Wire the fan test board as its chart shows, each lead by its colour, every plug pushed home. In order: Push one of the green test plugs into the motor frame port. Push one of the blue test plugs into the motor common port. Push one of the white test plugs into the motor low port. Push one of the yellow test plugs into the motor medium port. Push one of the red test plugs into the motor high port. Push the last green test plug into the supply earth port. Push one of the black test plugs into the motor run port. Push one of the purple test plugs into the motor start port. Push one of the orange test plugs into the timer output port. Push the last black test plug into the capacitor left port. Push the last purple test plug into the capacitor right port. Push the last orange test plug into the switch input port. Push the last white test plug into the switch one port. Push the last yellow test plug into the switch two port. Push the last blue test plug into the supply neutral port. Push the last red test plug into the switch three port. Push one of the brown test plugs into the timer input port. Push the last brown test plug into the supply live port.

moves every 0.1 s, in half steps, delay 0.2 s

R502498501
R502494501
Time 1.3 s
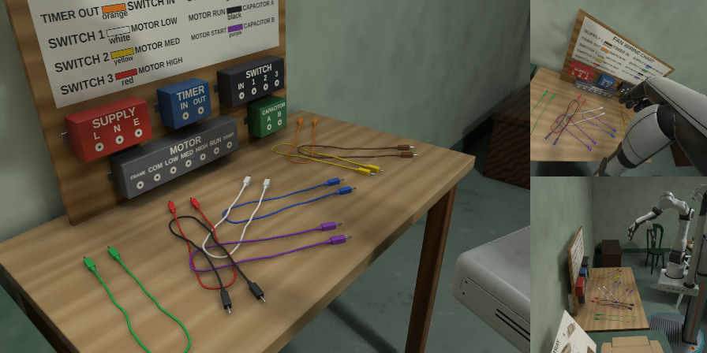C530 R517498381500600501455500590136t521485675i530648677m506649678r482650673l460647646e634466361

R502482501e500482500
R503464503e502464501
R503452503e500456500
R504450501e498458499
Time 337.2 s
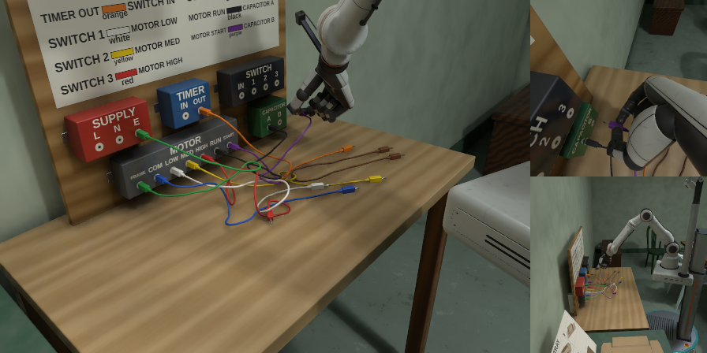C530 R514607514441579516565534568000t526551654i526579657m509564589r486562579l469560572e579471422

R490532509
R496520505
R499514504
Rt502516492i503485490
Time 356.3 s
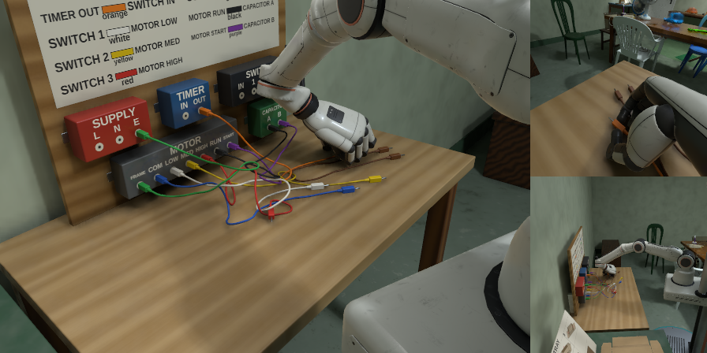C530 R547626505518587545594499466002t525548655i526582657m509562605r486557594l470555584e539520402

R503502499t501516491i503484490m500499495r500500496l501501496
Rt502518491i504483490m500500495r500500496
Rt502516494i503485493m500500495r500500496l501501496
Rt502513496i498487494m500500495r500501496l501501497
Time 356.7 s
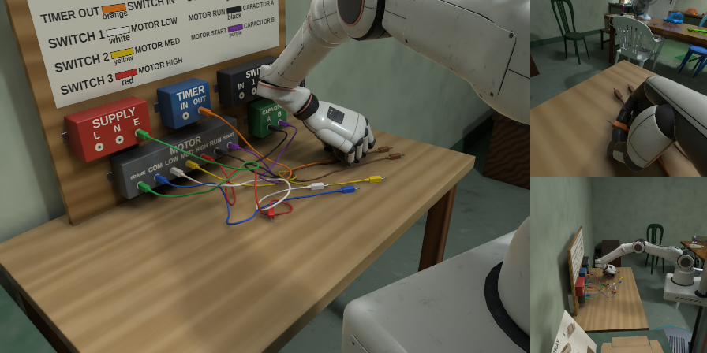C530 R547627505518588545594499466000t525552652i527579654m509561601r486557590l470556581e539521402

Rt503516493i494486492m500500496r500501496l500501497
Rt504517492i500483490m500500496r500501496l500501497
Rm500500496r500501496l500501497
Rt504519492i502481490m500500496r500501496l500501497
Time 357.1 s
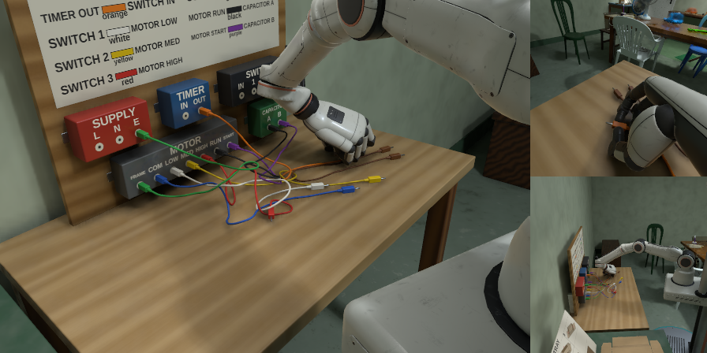C530 R547626505518588545594499466000t524552653i528579655m509561595r486558585l470558576e539521402

Rm500501497r500501496l500501497
hold
Rt504519491i503481489m500502498r499502498
hold
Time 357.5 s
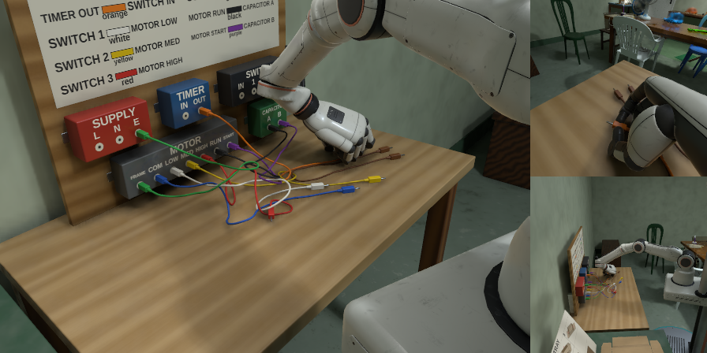C530 R547626505518588545594499466000t524552653i527579656m509562590r486559580l469559573e539521402

hold
hold
R501492498
R501484498
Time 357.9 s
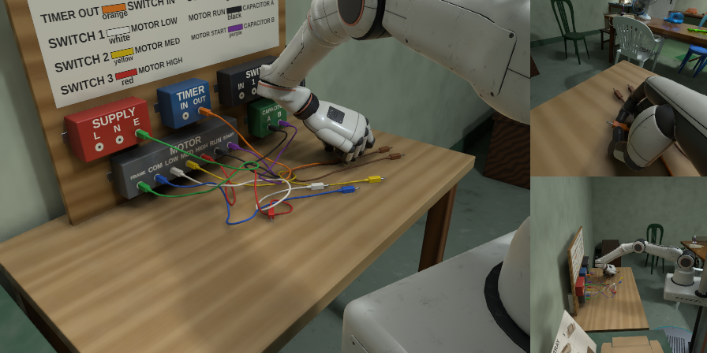C530 R547626505518588545594499466000t524552653i526579656m509564589r485561579l469559572e539521402

R501474498t504518492i503483490
R501468498500498500500t504513494i502487492m500501499r500501498l500501499
R492460499502492501500t503509497i501490495m500501498r500502498
R480452502504484499500t503508497i501491495r500501499
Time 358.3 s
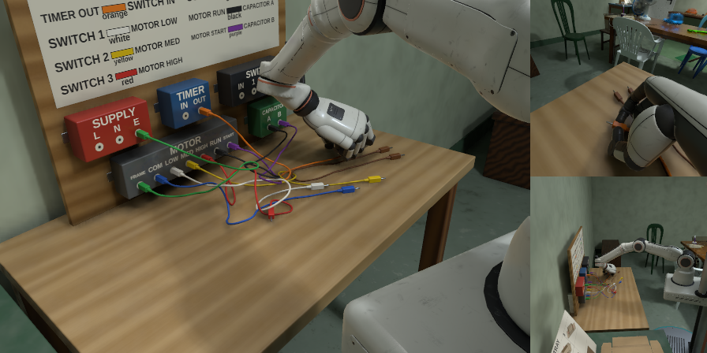C530 R547622505517588545594499466000t525552653i527579656m509564589r485561579l469560572e539517401

R468448500504476499500t503509497m500499500l501499500
R460446493504472499500t503512495i502488493
R455446484504468499500t503514494i503486492m500500501r500500501l501499501
R451448477504466499500t503516493i503485491
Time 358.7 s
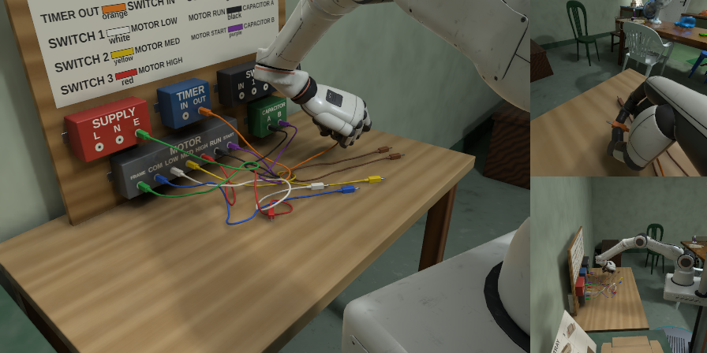C530 R542613506511586549598499479000t525551654i526579657m509564588r486562578l469560571e538503396

R452452473506466502500t503518492i503483490m500500501
R451452470506468502500t503519491i503481488
R451450470506468502500
R449450470506466502500i502480488
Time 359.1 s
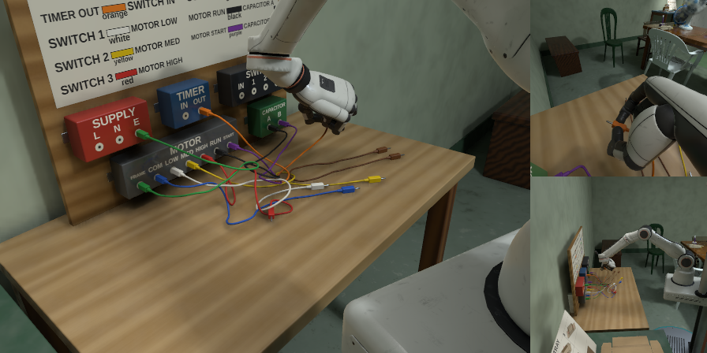C530 R529601501496584554600500508000t525552654i528579657m509564589r486561579l469559572e538487387

R450452472506466502500t504519491
R447454475505466504500
R440454479505468504500
R436454484505468504500
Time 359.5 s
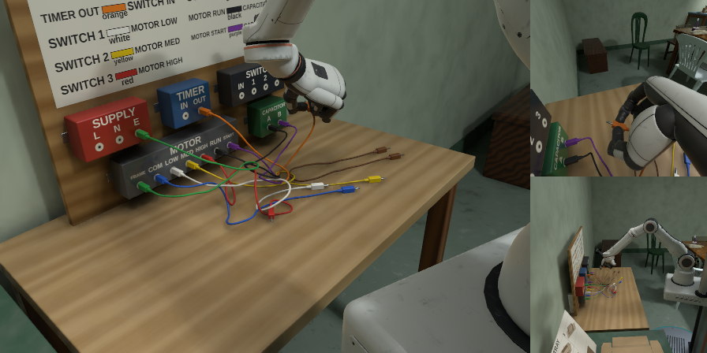C530 R516590495480581555594500534000t525552654i527579656m509564589r486561579l469559572e540475377

R431454487506466502500
R431454487507468504500
R436460489507472504500
R446470490505476504500
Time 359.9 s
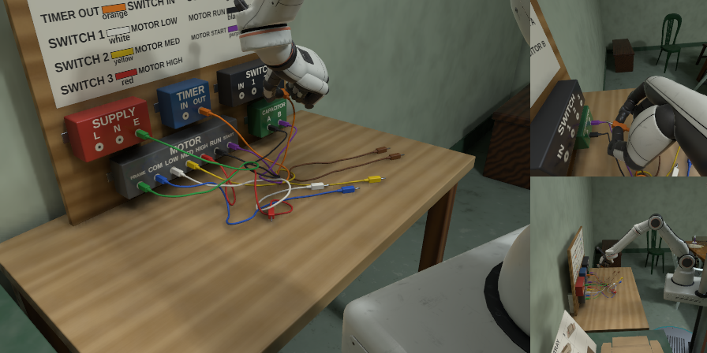C530 R502582492468579552585500553000t525552654i527579656m509564589r486561579l469559572e541468370

R461500501501486503500t504517492i503482489
R477532511t504518491
R487544514t505519491i504481488
R490536509502498501500t504519491i504481488
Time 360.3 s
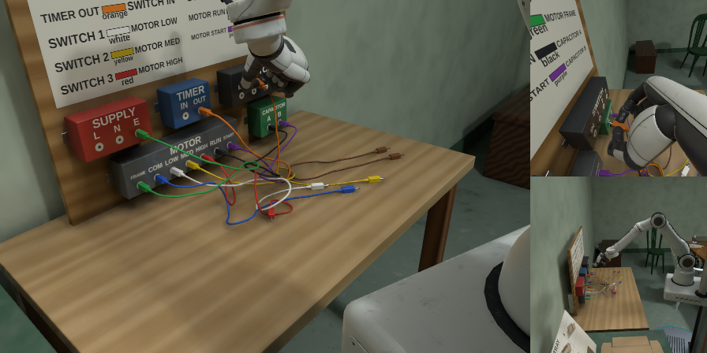C530 R491580491460577549577500564000t525552654i526579656m509564589r486561579l469559572e539469370

R496522505
R499514502
Rt504517492i504482489
Rt503513494i503486492m500501499r499501498l500501499
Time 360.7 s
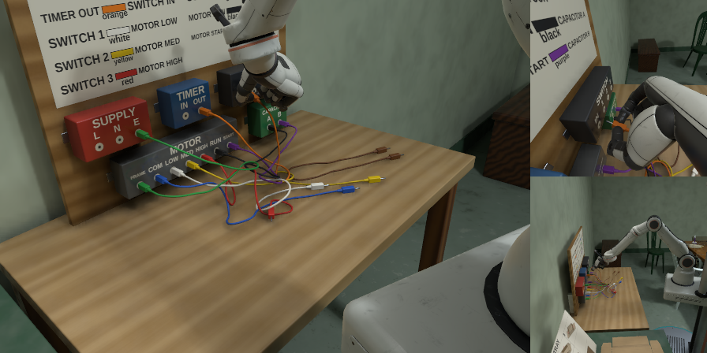C530 R488587493459577549576500565000t526552654i526579656m509564589r486561579l469559572e537473374

Rt503509497i502490495m500501498
Rt502508497i501491495m500500499
Ri501491495r500499500
Rm500500501r500500501l501499501
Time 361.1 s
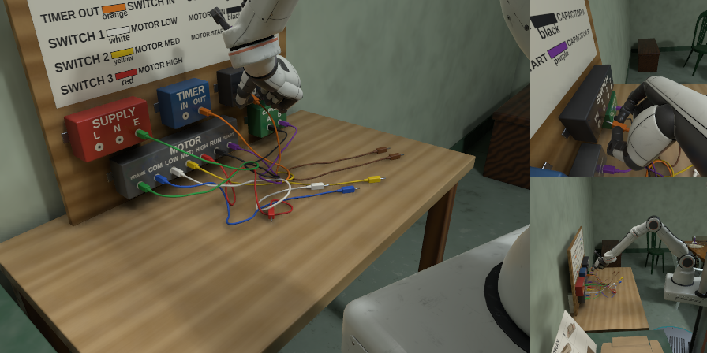C530 R488587493459577549576500565000t526552654i526579657m509565587r485562578l468560571e537473374

R502498501497498497500
R501496504489494488500
R498496506482492479500
R498496506480490478500t502509496i502490494
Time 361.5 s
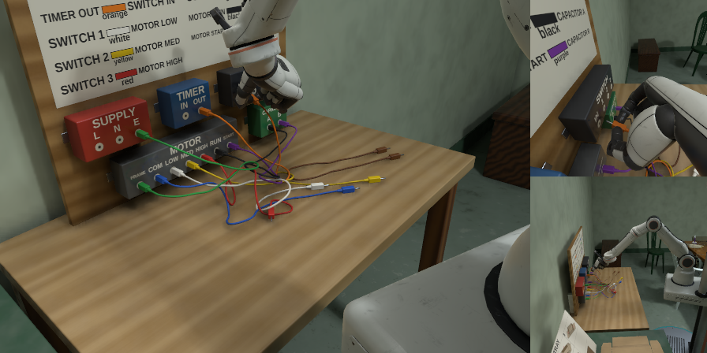C530 R489588493460579547575499566000t526552654i526579657m509565588r485562579l468560572e537474374

R499496504480490478500
R499496504480490478500t502511495i502488493m500499501
R496496505484490484500t502511496
R494498504t502511495
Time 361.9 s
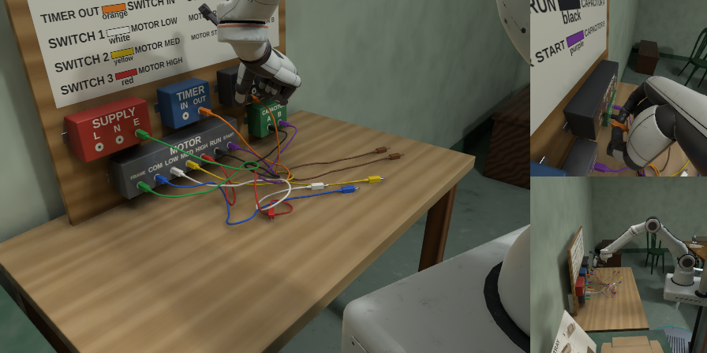C530 R489588494473592530570497571000t526552654i526579656m509564588r485562579l468559572e536476376

R497498503t503514494i503486492
R494498504t502510496i502490494m500501499r500500499
R496498505t502508497i502491495
R496498505
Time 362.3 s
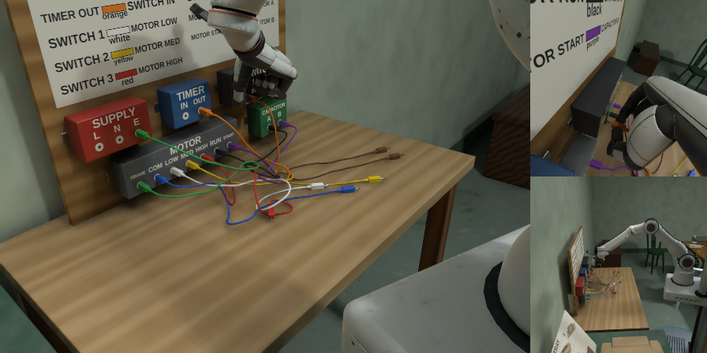C530 R487588495476593526568497573000t526552654i526579656m509564589r485562579l468559572e535478377

R496496505
R497498503
R497498503t502509496i501490494m500500501
Rt503512495i502488493
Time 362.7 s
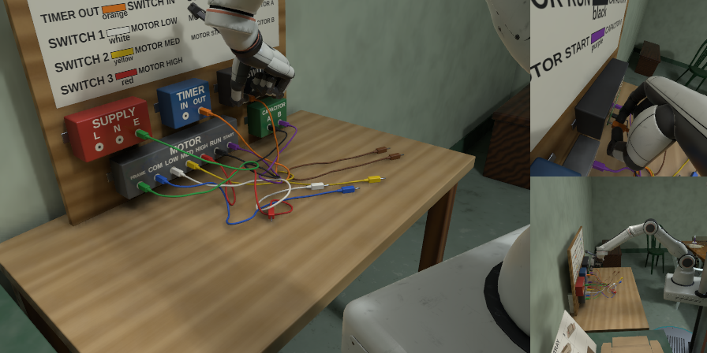C530 R486588496476593526568497573000t525551654i526579657m509565588r486561579l468559572e534479378

R500498500t503514494i503486492
Rt503516493i503484491
Rt504518492i504483489
R500498500t504519491i504481488
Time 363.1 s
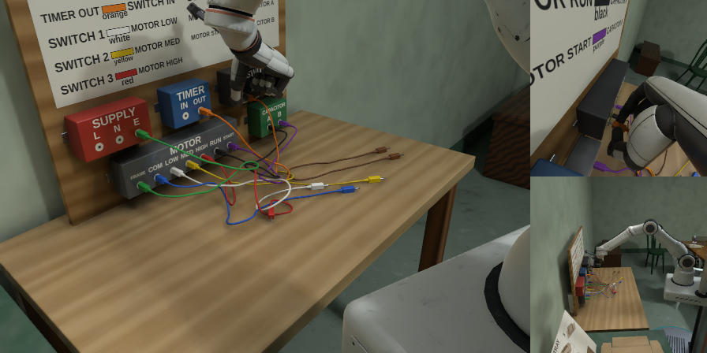C530 R486588496475593527568497573000t525552654i526579656m509565589r486561579l468559572e534479378

R496498501
R493496502
R492496504
R493498502
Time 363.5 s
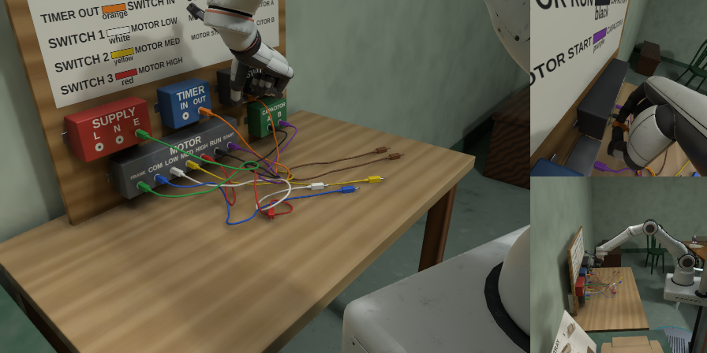C530 R486588496475593526568497573000t525552653i527579656m509565589r486561579l468559572e534480378

R491496501
R489496501
R489496502
R486496504
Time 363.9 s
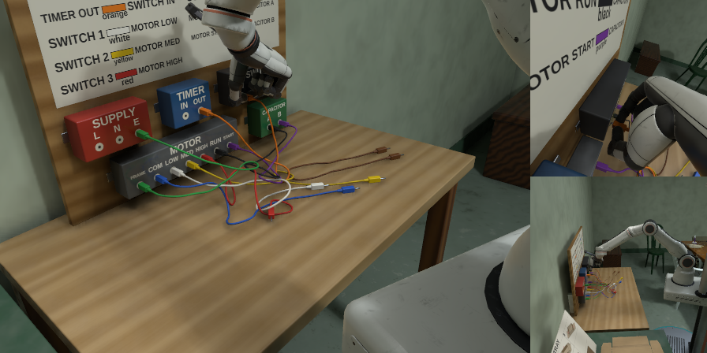C530 R485588497475593527569497573000t525553653i527579656m509565589r486561579l468559572e534480379

R486496504
R486496504
R485496506
R485496506501498498500
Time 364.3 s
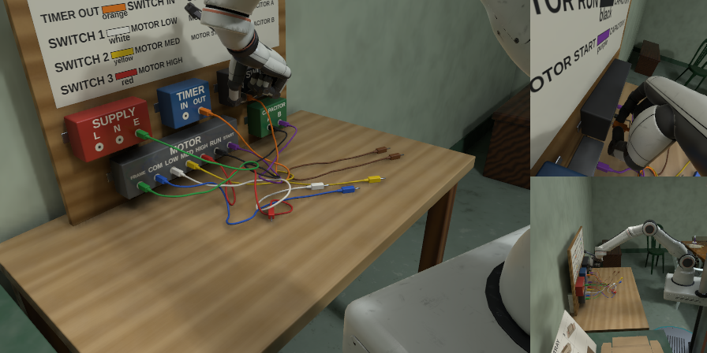C530 R485588497475593527569498572000t525553653i527579656m509565589r486561579l468559572e533481379

R486496504
hold
Rt503519491
hold
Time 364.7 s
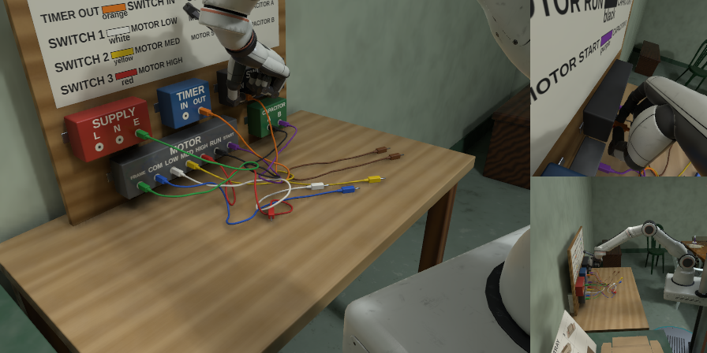C530 R484588498476593527569497572000t524553653i527579656m509565589r486561579l468559572e533482379

hold
hold
R493496502t502509496i502489495
R497496503t500499500i500499500
R499496504i500501500
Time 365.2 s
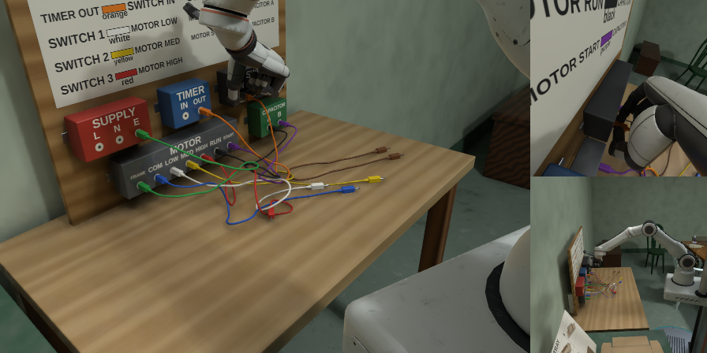C530 R484588498476593527569497573000t523553653i527579656m509565589r486561579l468559572e533482379

R497498501t501499500i500501500
Rt501499500i500502500
Rt501498500i500502500
Rt501493500i499508499m500498506r500498505l501498505
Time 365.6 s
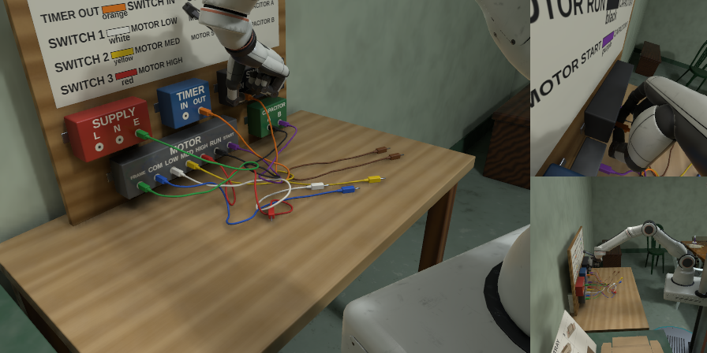C530 R484588498476593527568497573002t523550653i526582657m509565589r486561579l468559572e533482380

R500496500i498510500m500497510l501498504
R503490497t501496501i498509500m500498511r500497509l501497508
R509484493t501498501m500500508r500499506l500499505
R519476483t501499501i500499500m500500506r500500505l500500504
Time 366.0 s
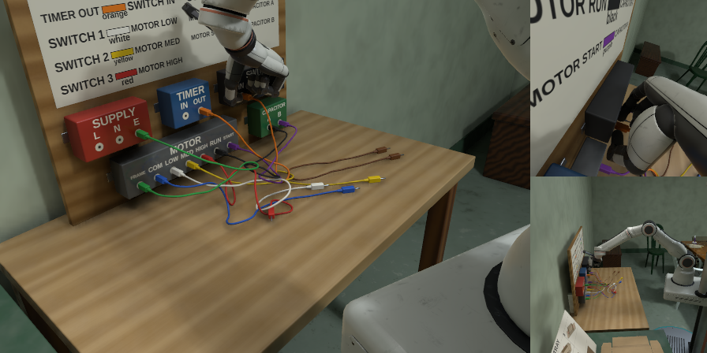C530 R484587498476593527568497573012t524544654i524592656m509562600r486558587l469556579e533481379

R527474476t500500501i500497500r500500503l501500502
R530472474t500501500m500500502r500500503l501500502
R529478476i500498500l501500502
R518488485r500499502l501500502
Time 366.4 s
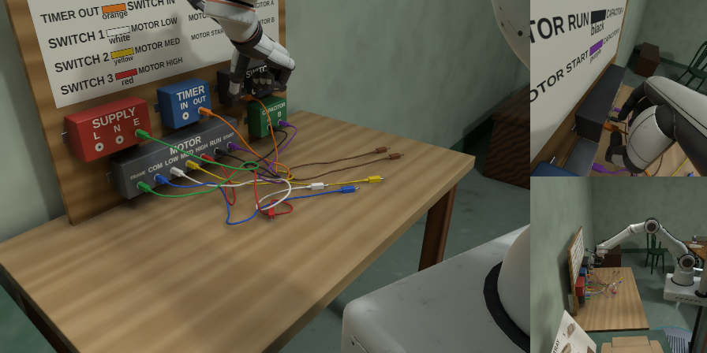C530 R488582494476593527568497573011t524543655i525590656m509561604r486558591l469556582e537475375

R506496494m500500501
Rr500499502l500499501
hold
R503496497500502500500
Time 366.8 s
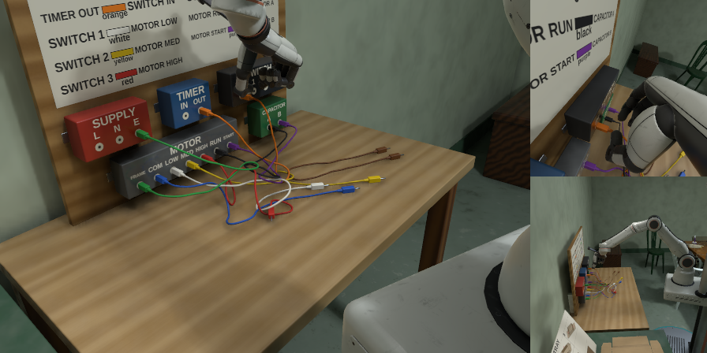C530 R491581492476593527568497573010t525544654i525590656m509561605r486557593l470556584e538473374

R508492490500508500500
R512488483500516500500
R517486476502524501500
R521488471502528501500
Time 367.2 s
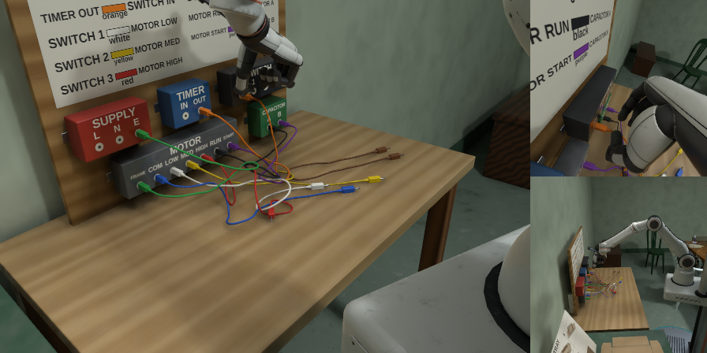C530 R492579490478593529574497567010t525544654i525590656m509561605r486557594l469555584e538472373

R522492465502532501500
R523498464500536500500
R524502462500538500500
R523506464502538501500
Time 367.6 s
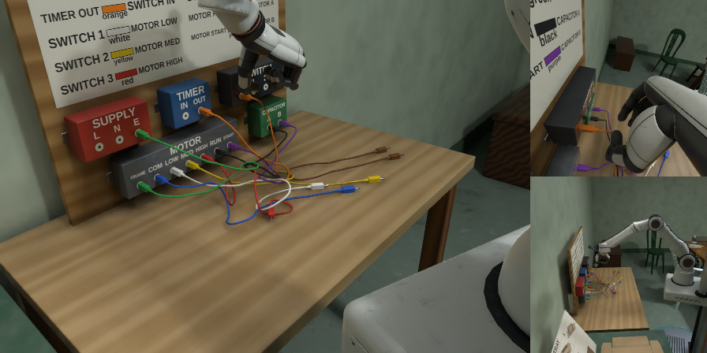C530 R497578484484592535587496549010t525544654i525589656m509561605r486557594l469555584e536471370

R526508462503538499500
R526510462503536499500
R524510462502536501500
R526512462502538501500
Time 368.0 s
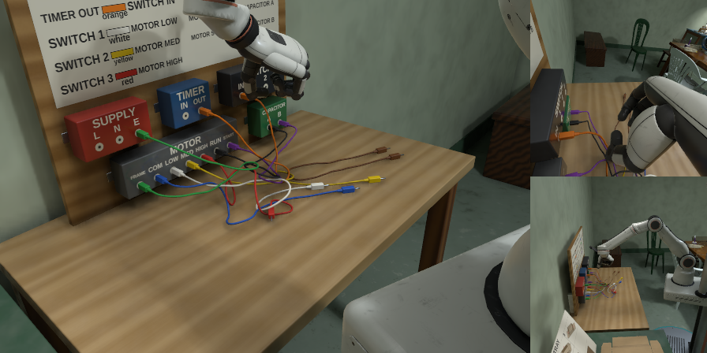C530 R502579477494591541597496524010t525544654i525589656m509561605r486557594l469555584e533472370

R526514462500538500500
R523516464500538500500
R521522465503538499500
R518532466503536499500
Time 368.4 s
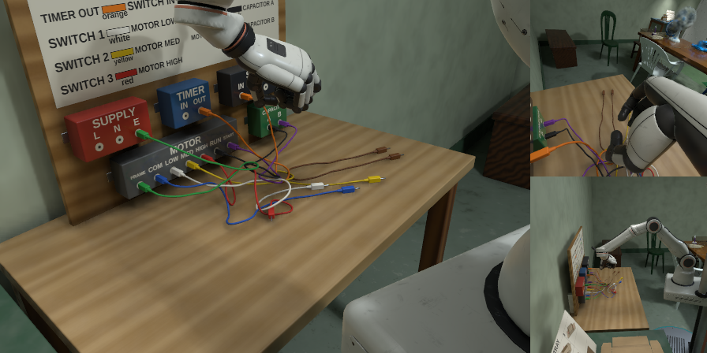C530 R508582469505590543600497495010t525544654i525589656m509561605r486557594l469555584e530475371

R515542469503538499500
R514550473502538501500
R512558477502536501500
R512560477503536499500
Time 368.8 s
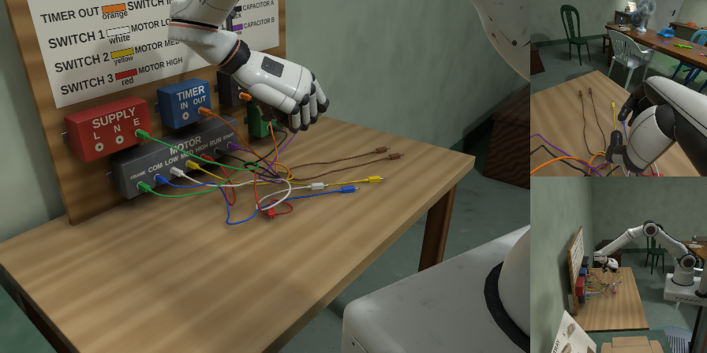C530 R512591462517589542595497468010t525544654i525589656m509561605r486557594l469555584e526483376

R510562476504536499500
R510564478504536501500
R509560480502532501500
R508552484502528501500
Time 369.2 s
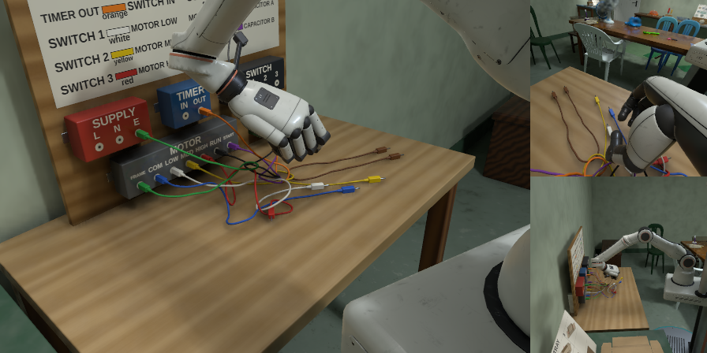C530 R514604457529588538582498443010t525544654i525589656m509561605r486557594l469555584e522495382

R506540487502522501500
R506528489501516503500
R504514493501508503500
hold
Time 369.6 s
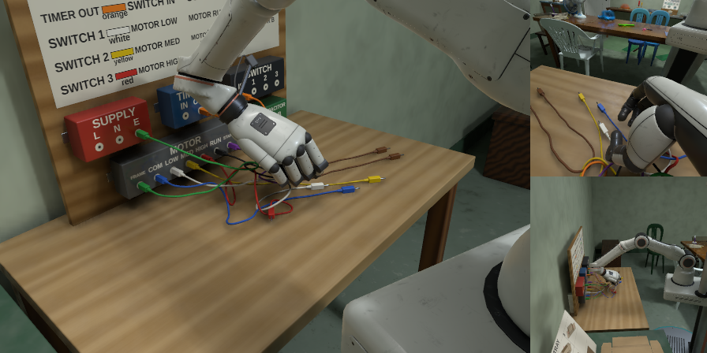C530 R516614454536587534571498429010t525544654i525589656m509561605r486557594l469555584e521504386

R500498500499500502500
R500498500
hold
hold
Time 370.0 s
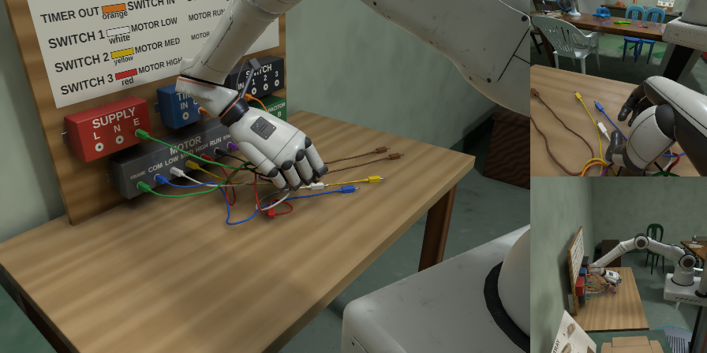C530 R516615454536587534570499428010t525544654i525589656m509561605r486557594l469555584e521504386

hold
R504512508t500496500i500503500
R506526515
R509536516
R511534512
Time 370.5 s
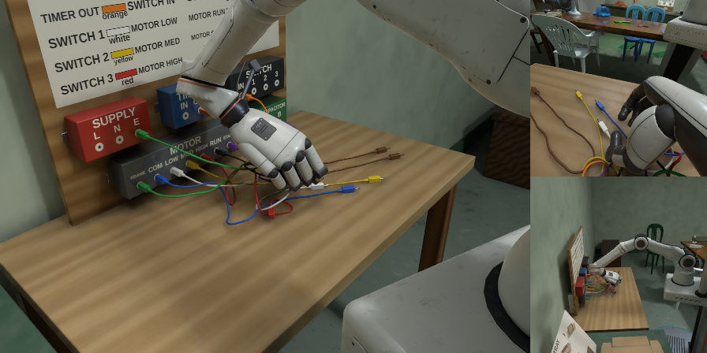C530 R516618455536587533570499428014t524541654i525592656m509561605r486557594l469555584e521507388

R510530508
R508524503
R506516500
R506508500
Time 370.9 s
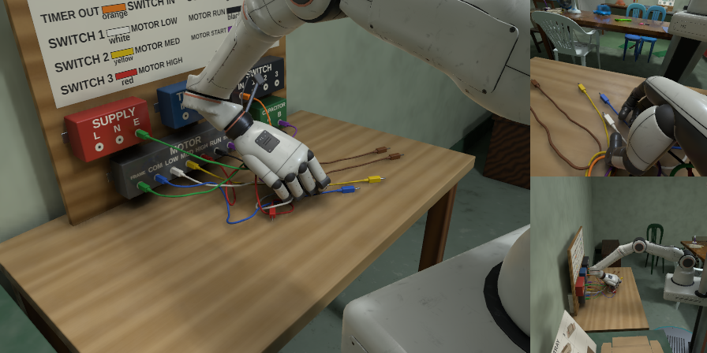C530 R518625457536587534570499428015t524540654i525592656m509561605r486557594l469555584e521513390

R514502503
R521502507t500501500
R527502507i499501501
R525502507
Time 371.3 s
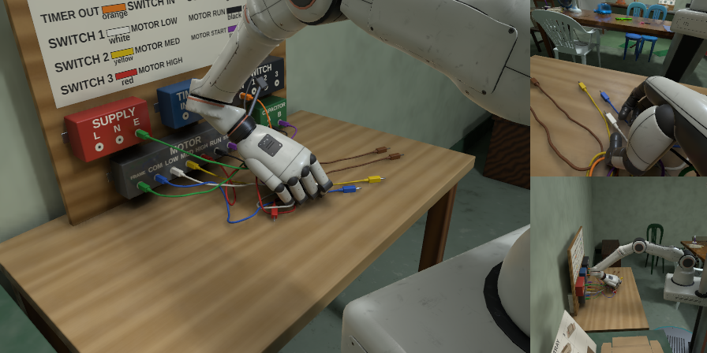C530 R520625458536587534570499428015t524540654i525592656m509561605r486557594l469555584e522513391

R521504505
R514506503i499502502l501500500
Rt501502500
Ri499503502
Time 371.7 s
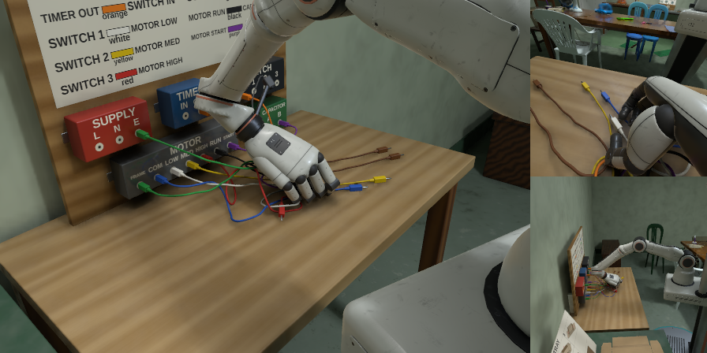C530 R523626459535587534570499429016t523539655i525591656m509561605r486557594l470555584e523512391

hold
Rt502503500
Rt502504500i500499502
R512506502t501506500i500496501
R515506505
Rt500500499i500496500
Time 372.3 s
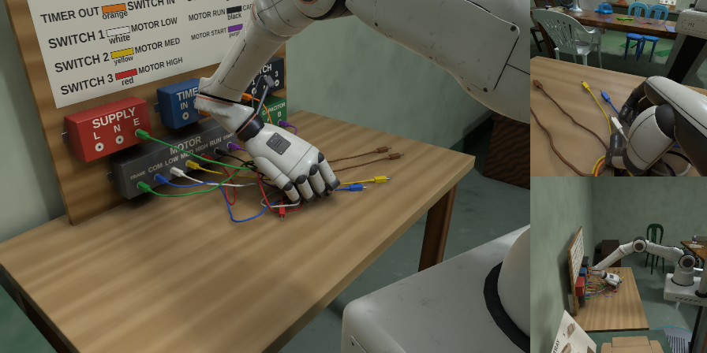C530 R523625459536587534570499428013t524541655i525590656m509561605r486557594l470555584e523512391

Ri500496501
hold
Rt502500500i500499501
Rt503507498i501496498m500500499r500500498l500500499
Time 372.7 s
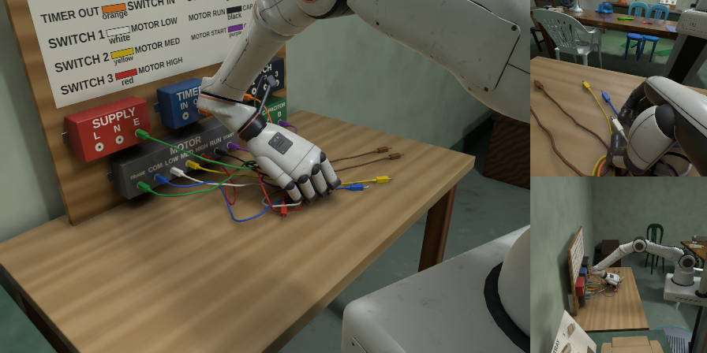C530 R524625460535587534570499429012t522541655i525586656m509561605r486557594l470555584e524511391

Rt502504500i500501500m500501500r500500499l500500501
Rt502507500i500501501r500500501l500500501
Rt502508498i501495499m500500499r500500499l500500499
Rt503516494i502487495m500499495r500500496l501500496
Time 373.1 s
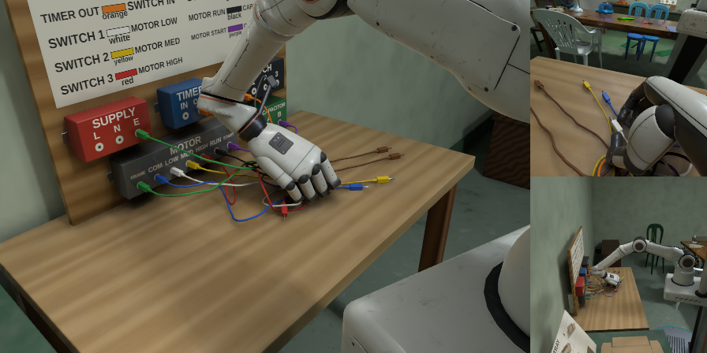C530 R524626460535587534570499429010t523542654i526585655m509562605r486557593l470555585e524512391

Rt501500500i500499501m500500501r500500501l501500500
Rt501503500i500501501m499500502r500500501
Rt502511496i501494498m500501499r500501499l500501499
Rt503520492i503485492m500500495r500500496l501500496
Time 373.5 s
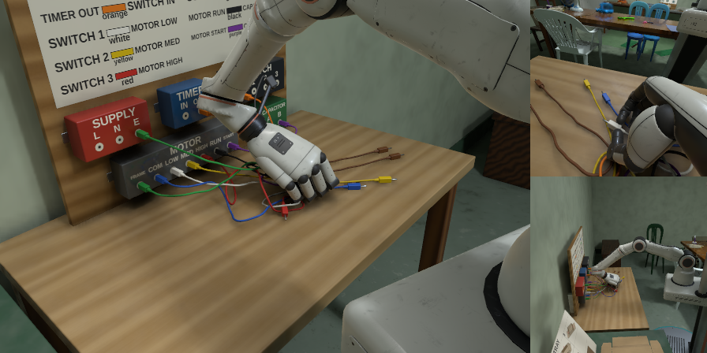C530 R524626460535587534570500429003t524546654i526580655m509561604r486557593l470555583e524512392

Rt503522490i503483491r500500496l501501496
Ri502485492m500500496r500500496l501501496
Rt504521490m500500496r500500496l501501496
Rt504522490i503484492m500500496r500501496l500501497
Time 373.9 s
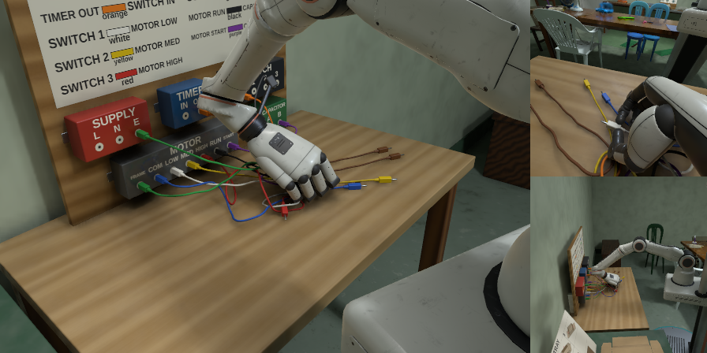C530 R524626460535587534570500429000t523549654i527577653m509562600r486557589l470556580e524512392

R505502498m500500496r500501496l500501497
R505500498m500500496r499501496l500501497
R505498498t504523489i502483491m500500496r499501496l500501497
R505496498t505523489m500501496
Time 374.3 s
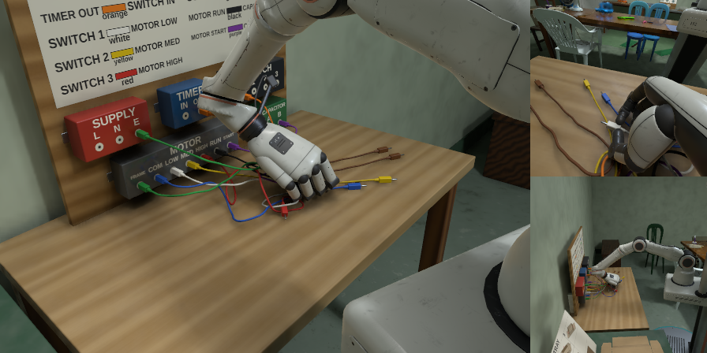C530 R524626460535587534570500429000t522549654i528576654m509562594r486558584l470558576e524511392

R505494498r500502498l500501498
Rt505524488i502482489m500502498
hold
Rr499502499
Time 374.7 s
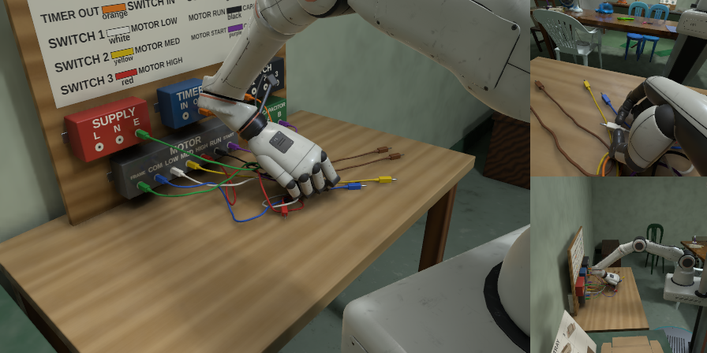C530 R524625460535587534570499429000t522550655i528577656m509563590r486559580l469559573e524511391

hold
hold
hold
hold
